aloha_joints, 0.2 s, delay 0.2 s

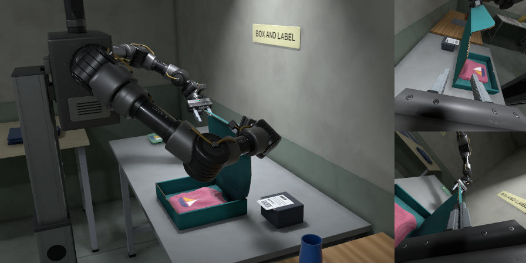R joints 42 36 -46 81 -50 43 -31, 540 -110 350, -2 100 0, 43 1 90, 3. L joints 79 49 -110 79 -19 47 50, 566 238 280, 1 -87 -50, -100 -1 1, 50. Torso joints 933. Base. Camera -38 -1381 781, 31 90 -30, 94 -34 -4
[1.382, 0.854, -1.929, 1.376, -0.339, 0.815, 0.868, 0.45, 0.741, 0.636, -0.803, 1.421, -0.880, 0.750, -0.542, 0.03, 0.933, 0.000, 0.000, 0.000]

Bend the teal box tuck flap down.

[1.382, 0.852, -1.929, 1.374, -0.339, 0.816, 0.869, 0.45, 0.753, 0.654, -0.885, 1.416, -0.795, 0.785, -0.851, 0.04, 0.932, 0.000, 0.000, 0.000]
